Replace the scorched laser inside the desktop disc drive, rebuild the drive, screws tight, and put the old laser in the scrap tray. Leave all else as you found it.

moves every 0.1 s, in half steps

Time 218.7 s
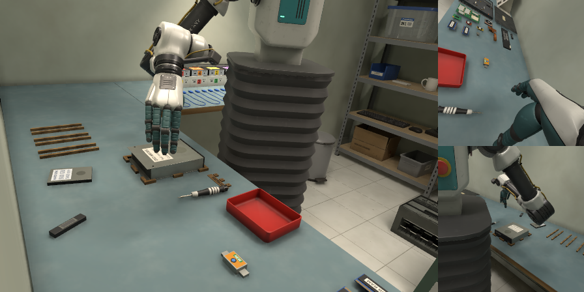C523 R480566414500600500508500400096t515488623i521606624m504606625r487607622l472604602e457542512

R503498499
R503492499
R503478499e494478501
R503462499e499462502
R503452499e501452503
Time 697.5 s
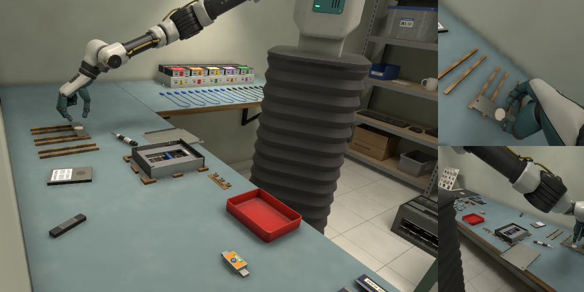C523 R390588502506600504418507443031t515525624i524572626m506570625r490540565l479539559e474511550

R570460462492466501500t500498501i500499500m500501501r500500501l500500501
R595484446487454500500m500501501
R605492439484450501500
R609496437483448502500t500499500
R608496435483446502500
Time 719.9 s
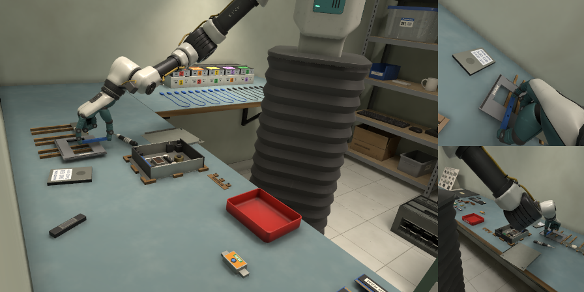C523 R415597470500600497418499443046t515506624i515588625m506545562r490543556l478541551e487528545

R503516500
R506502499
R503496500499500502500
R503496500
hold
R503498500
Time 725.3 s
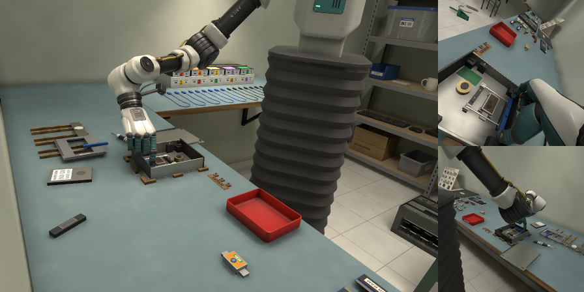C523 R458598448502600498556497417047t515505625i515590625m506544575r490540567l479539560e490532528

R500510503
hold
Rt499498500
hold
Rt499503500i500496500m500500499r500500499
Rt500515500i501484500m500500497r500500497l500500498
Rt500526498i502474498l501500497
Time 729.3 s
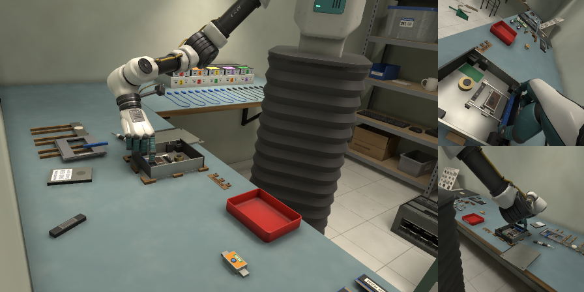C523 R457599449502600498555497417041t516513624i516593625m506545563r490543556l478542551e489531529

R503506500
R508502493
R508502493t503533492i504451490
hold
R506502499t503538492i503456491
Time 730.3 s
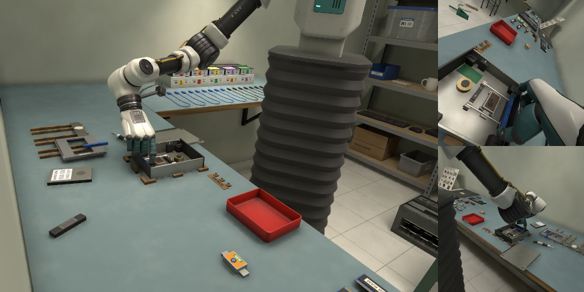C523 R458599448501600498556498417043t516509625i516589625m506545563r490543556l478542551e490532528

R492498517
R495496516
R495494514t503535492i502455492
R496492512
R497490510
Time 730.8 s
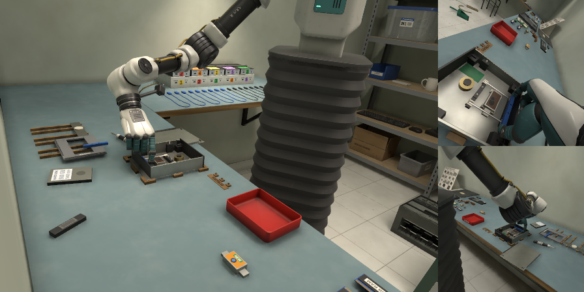C523 R457598449502600498556497417041t516513625i513593625m506545563r490543556l478542551e489531529

R496490509
R496490509
hold
Rt502532492
hold
Rt501532492i507453492
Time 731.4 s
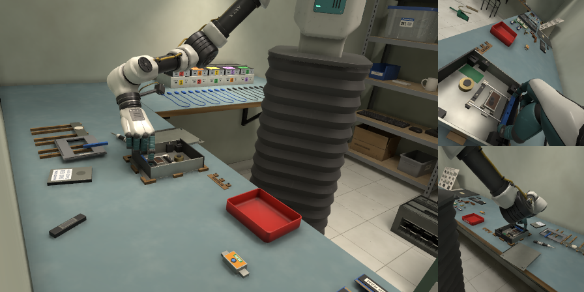C523 R457598449502600497556497417041t517513625i512593624m506545563r490543556l478542551e488531530

Rt500529494i507456494
R499492504t499523496i505461496
R503494500t500519497i503465497
R504494498t500517498i501469498
R504496498t501518498i502472498
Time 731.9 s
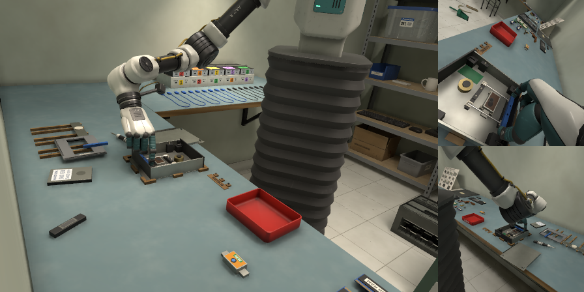C523 R457597449501600498556497417043t515510624i515590625m506545563r490543556l478542551e489531529

Rt501518498i502475498
R503496500t501517499i502476499
Ri501477499
Rt501517499i501478499
Rt501516499i501481499
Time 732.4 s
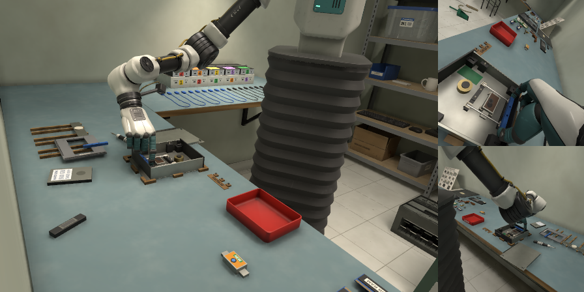C523 R458597449501600498556498417045t515508625i515589625m506545563r490543556l478542551e489531529

R502494501t500514499i501483500
R503490500t501513499i501484500
R503484500t501512499i501485500
R504476498t501512500i501486500
R504466498i501487500
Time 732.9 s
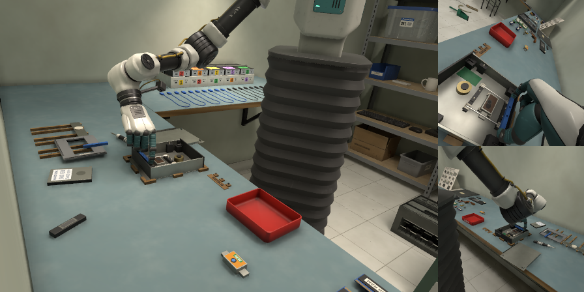C523 R458595448501600498556498417045t516506624i515588625m506545563r490543556l478542551e488531530

R504460498t500511500
R503472500i500488500
R503488500
hold
R503496500i501489500
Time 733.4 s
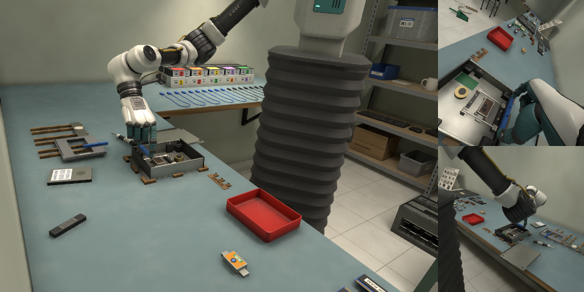C523 R458590448501600498556498417046t516506624i514588625m506545563r490543556l478542551e487529532

R498496503500504500500
R469496522500530500500t500511500
R436496542500560500500
R422498554500574497500
R419496555500576497500
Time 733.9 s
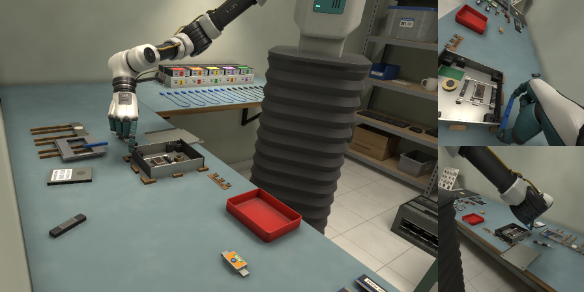C523 R445590457502600498517498401046t515506624i515588625m506545563r490543556l478542551e482524543

R422496552500574500500
R422496552502576501500
R422498552500576500500
R420498550500576500500
R419498552500576500500
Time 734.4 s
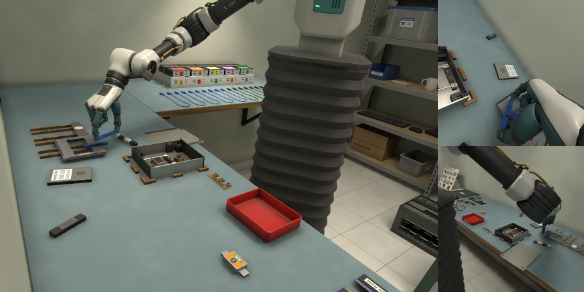C523 R423589470501600497451498413046t515506624i515588625m506545563r490543556l478542551e480517555

R422500552502576501500
R432518544502566501500
R448536533500552500500
R473540520501530498500
R492532507
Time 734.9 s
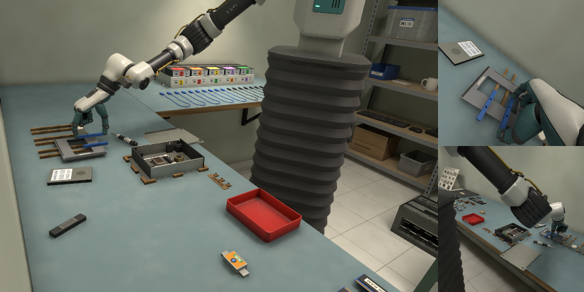C523 R409596479501600497418499443046t515506624i515588625m506545563r490543556l478542551e483523550

R503516500
hold
hold
R504502501502500501500
R504506501
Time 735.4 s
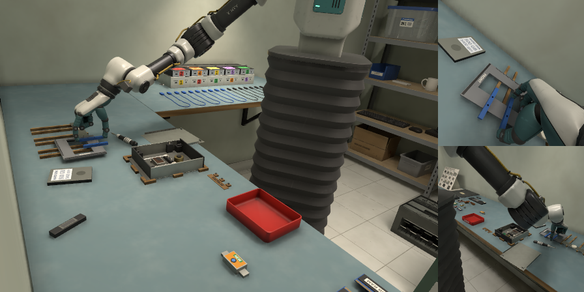C523 R409598480500600498418499443046t515506624i515588625m506545563r490543556l478542551e485525548

R506504499
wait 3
Rt501505500i500495500
Rt500499500i500499500
Rt500498500i500502500
Rt500496500i500504500
Rt500496500i500504500
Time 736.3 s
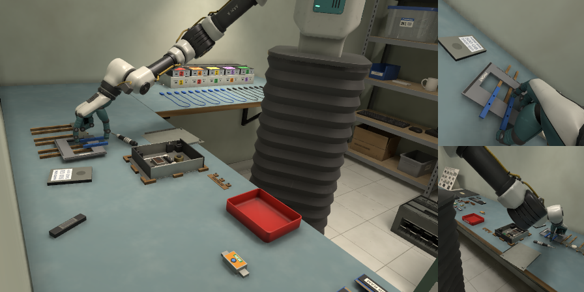C523 R410599479500600498418499443051t515503624i515592625m506545563r490543556l478542551e485526548

Rm500500502r500499501l500499501
Rm500499506r500500503
Rt500499500m500500506r500499504l501498505
Rm500500506r500498507l501499503
Rm500500505l501499506
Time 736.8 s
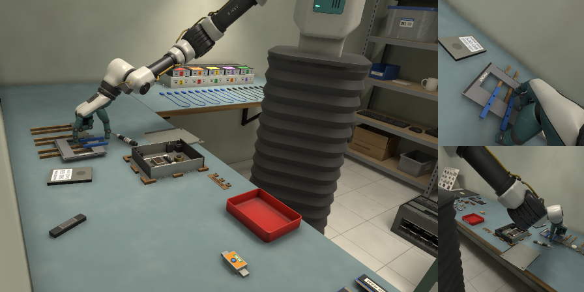C523 R410599479500600498418499443054t515500624i515593625m506544571r490541562l479540555e485526548

Rm500499504r500499505
Rr500500502l500499504
Rm500500501r500500502
R502478501m500500501r500500501
R502446501
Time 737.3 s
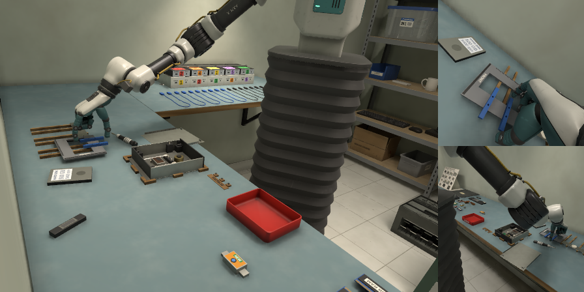C523 R410596479500600498418499443054t515500624i515593625m506543574r490540566l478539559e485525549

R503440500
R503464500
hold
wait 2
Rt500499500i501501500
Rt500497500i501504500
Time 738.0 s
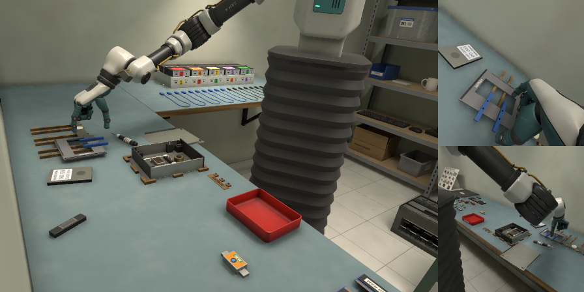C523 R410590480500600498418499443054t515500624i515594625m506543574r490540566l478539559e481519553

Rt500493500i500508500
Rt500490499i500510499
Rt500491498i500507498
Rt500495499
hold
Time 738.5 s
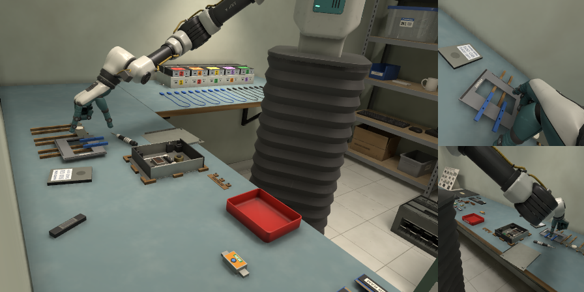C523 R410590480500600498418499443070t515488623i515602625m506543574r490540566l478539559e481519553

hold
hold
hold
R533494489502476497500t500511501i500489500
R565490479505450494500
R582490474505438494500t500513500i500490498
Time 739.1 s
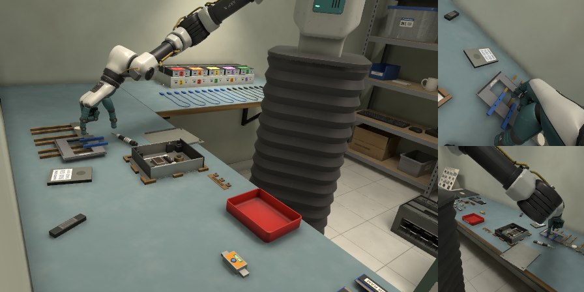C523 R418589477503600500433502426054t515498624i515591625m506543574r490540566l478539559e480517556

R585494473506434492500t500510496i500490487
R585496473504432491500t500512490i501488483
R586496472506432489500t501512484i501490486
R586496472507434490500t501510486i501491493
R584496470506434492500t501511492i501490499
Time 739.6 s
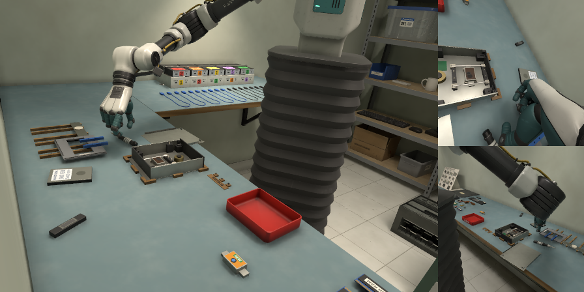C523 R440590470508599509487510401027t516517608i516574608m506543574r490540566l478539559e478514555

R584496470504434491500t501510497i502488500
R586496472506434489500t501512499i501488500
R586496472507434490500i501495500
R583500472506434492500i500495500
R569516477505444494500t500505500
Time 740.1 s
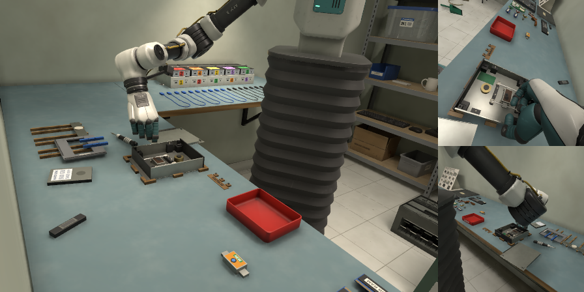C523 R461590463507598519545514412007t517530606i518561608m506543574r490540566l478539559e484525544

R552532484505460494500t500499500i500498499
R532526491504478495500t500499499i501496498m500500498r500500498l500500499
Rt500502500i500499500m500501500r499500500l501500500
Rt500504500m500500501r500500501
Rt500502500r500500501l500500501
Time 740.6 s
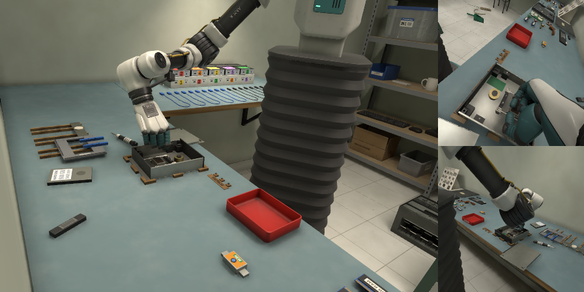C523 R466594462507597521557514419003t517533606i518559608m506543574r490540566l479539559e489531535

Rt500501499i500498499m500500499r500500499l500500499
Rt500501500i500501500m500501500r500500499l500501500
R504518498i500501500r500500501l501500500
R504556498m500500501r500500501l500500501
R507562498
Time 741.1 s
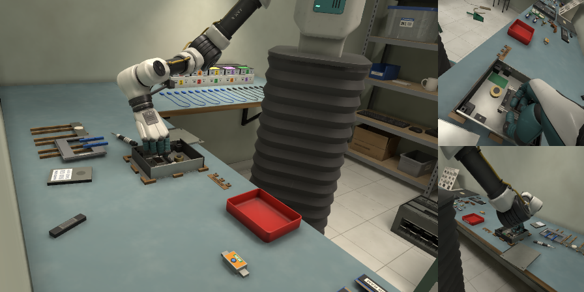C523 R467602462507597522557514419003t517534606i518560608m506544574r490540566l479539560e492533533

R506534499
hold
hold
Rt500504500i500495500
hold
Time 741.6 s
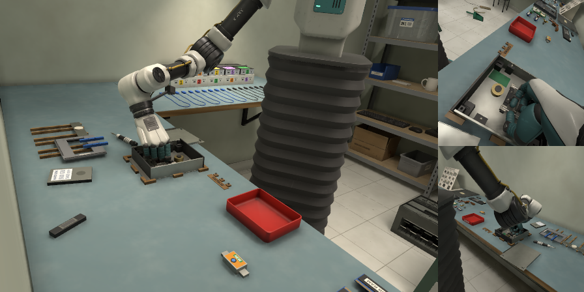C523 R467604461507598521557513419000t517536606i518557608m506543574r490540566l478539560e493535531

Rt500504500i501495500
R502500501t500498500i501495500
Rt500499499i500499499r500500499l500500499
Rt500501498i500498498m500500497r500500497l501500497
Rt501505498i501496498
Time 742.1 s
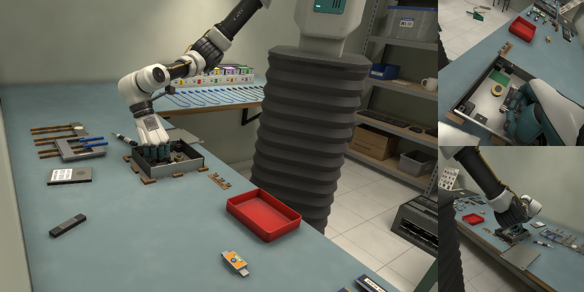C523 R467604461507598521557513419000t517537605i519553607m506544573r490540564l479539558e493535531

Ri501496498m500500497r500500497l501501497
Rm500500497r500500497l501500497
Rt500504499i500497499m500500497r500500497l500500498
Rm500500497r500500497l500500498
Rm500500497r500500497l500500498
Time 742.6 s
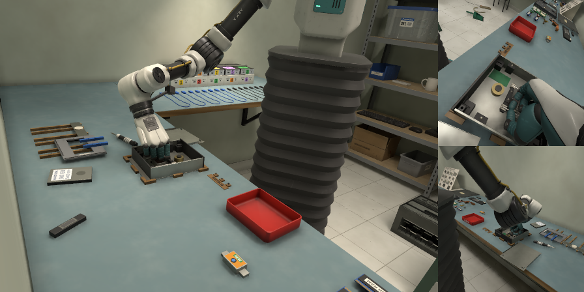C523 R467604462507598521557514419000t518538605i519551607m506544568r490540560l479540554e493535531

Rm500500497l500501498
R502498501i501497498m500500497r500501498l500501498
R502496501
R502494501m500500497r500501498l500501499
R503488500
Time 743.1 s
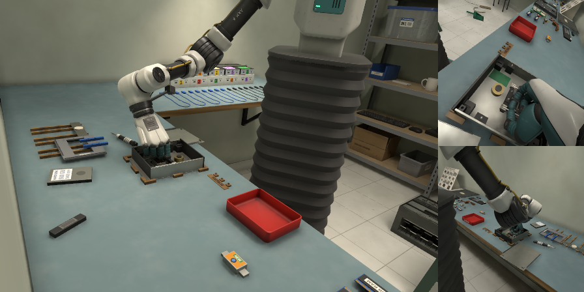C523 R467604462507597521557514419000t518538606i520551607m506544564r490541557l478541552e493535531

R503484500
R502478501m500501499r499501499l500501499
R502470501
R503460500
R503458500r500502500
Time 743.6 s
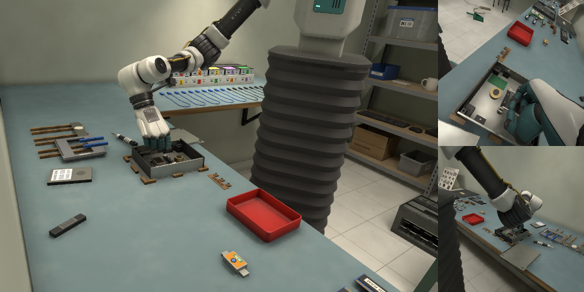C523 R467597462506597521557514419000t518539606i520552607m506545563r490542556l478542551e491533534

R502470501
R503486500
hold
hold
R479478504500516500500
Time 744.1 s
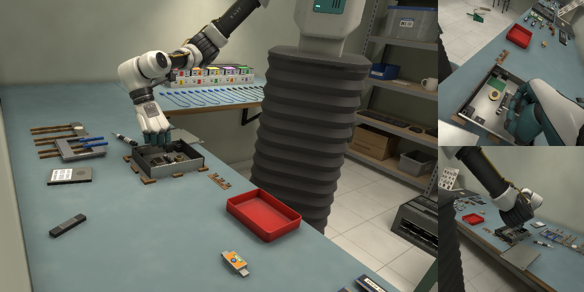C523 R467594462507597521556514418000t518539606i520552607m506545563r490543556l478542551e490532536

R456460509500534500500
R435466517500552500500
R423486520500564500500
R417496521500570500500
R415498521499570502500
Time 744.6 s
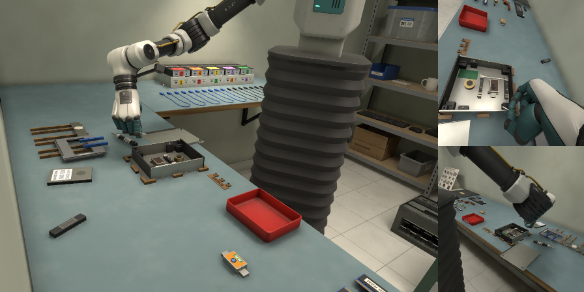C523 R448589466517597515507514401000t518539606i520552607m506545563r490543556l478542551e480521546

R416498520499570502500
R415496521500570500500
R416496520500570500500
R417498521502570501500
R417498521500570503500
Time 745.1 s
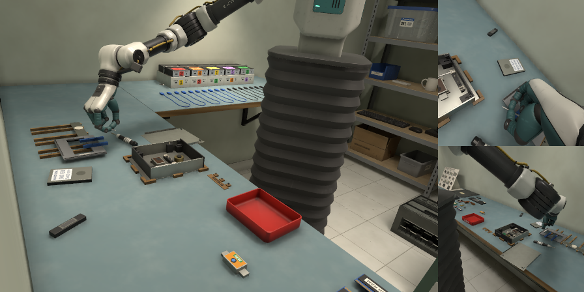C523 R425589471523597502447514416000t518539606i520552607m506545563r490543556l478542551e478516549

R420502520500568503500
R438528516502554501500
R461552509500536500500
R486552502500518500500
R500536500
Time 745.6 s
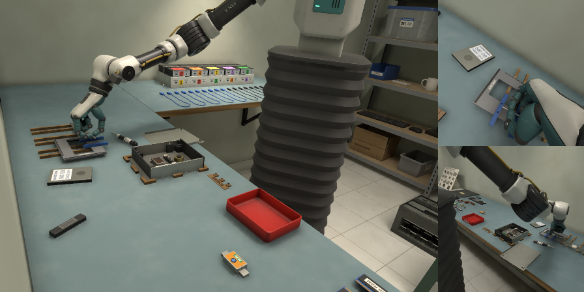C523 R412598474523597494421514440000t518539606i520552607m506545563r490543556l478542551e481523541

R506516499
hold
Rt500502499
Rm500500501r500499500l501499501
Rt500501500i500498498m500500502r500499501
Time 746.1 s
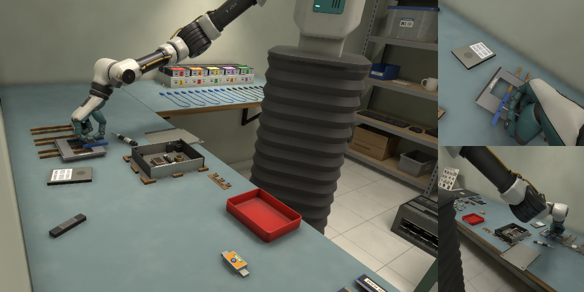C523 R413600474522597494421514440000t518538606i520551607m506545563r490543556l478542551e482524539

Rm500499503r500499502l501499502
Rm500499503r500499503l500499502
Rm500499503l500499502
hold
hold
R506500499
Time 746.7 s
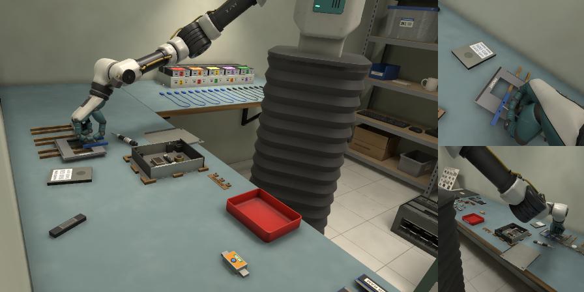C523 R413600474522597494421514440000t518538606i519552607m506543567r490542560l478540554e482524539

R506504499
R506504499
hold
hold
Ri500498499r500500501l501500501
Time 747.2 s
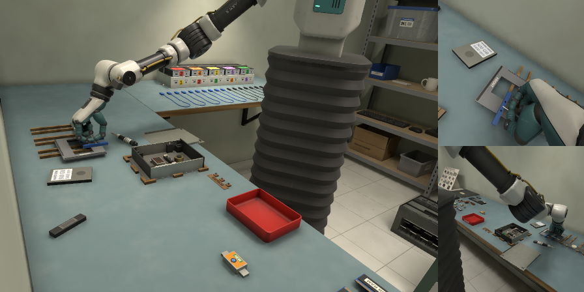C523 R413601474522597494421514440000t518538606i519552607m506543567r490542560l478540554e483525539

Rt500501500i500499500r500500501l500500501
Rt500499500i500501500r500500499l500500499
Rt500496500i500503500r500500499l500500499
Rt500495500i500505500
Rt500497500i499506500m500500502r500500502l500500502
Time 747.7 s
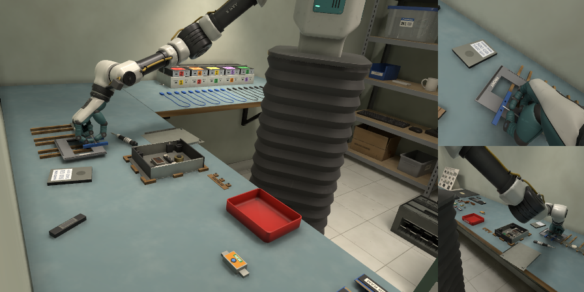C523 R413601474522597494421514440000t518535606i519554607m506544567r490542559l478540554e483525539

Rm500500504r500499504l501499502
Ri499503500m500500505r500499505l501498503
Ri500502501m500500502r500499503l501499503
Ri500501501m500500502r500500502
Rm500500502r500500502
Rl500500501
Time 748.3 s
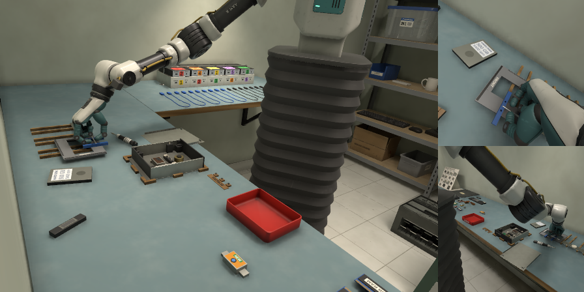C523 R413601474522597494421514440003t517534606i518560608m506543573r490540565l479539558e483525539

Rl500500501
R502490501
R502462501l500501501
R502436501
R503448500
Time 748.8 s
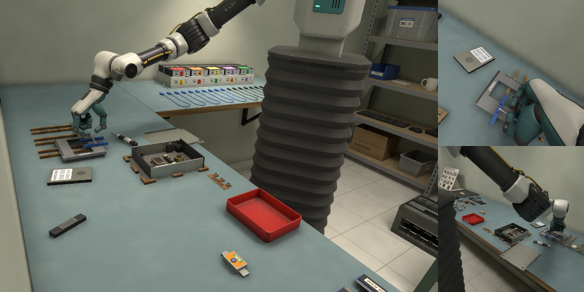C523 R413593474522597494421514440003t517534606i518560608m506543574r490540566l479539560e480521543

hold
R504496498500500500500
hold
hold
hold
Rt500497505i499504506m499500505
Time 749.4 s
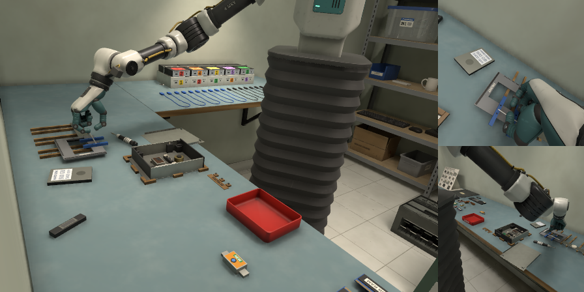C523 R413593474522597494421514440003t517534606i518560608m506543574r490540566l479539560e480520545

Rt500485514i498518515m499504521
Rt501471518i500533516m498525542
Rt498461511i505535509m498549543
Rt499470503i506523502m501557527
Rt498483498i505510499m502536508
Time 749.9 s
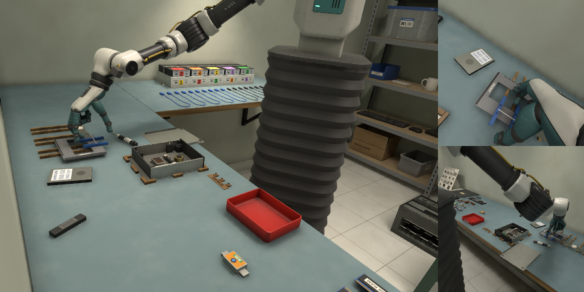C523 R413593474522597494421514440086t516494624i521601626m504588625r490540566l479539560e480520545

Ri503505499m502518501
Rm501506500
Rt499499500
hold
hold
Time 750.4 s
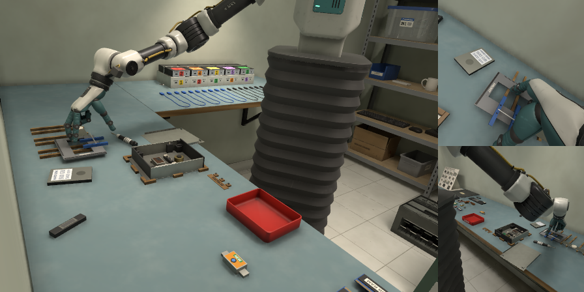C523 R413593474522597494421514440096t515487623i524604625m506606626r490540566l479539560e480520545

hold
R534482488502500504500t500508502i500492501m500492500
R568470476502502507500t500512502i500488501m500488500
R594476468503502510500t500511501m500489500
R605488463503502512500t500510499i500496498m500489499
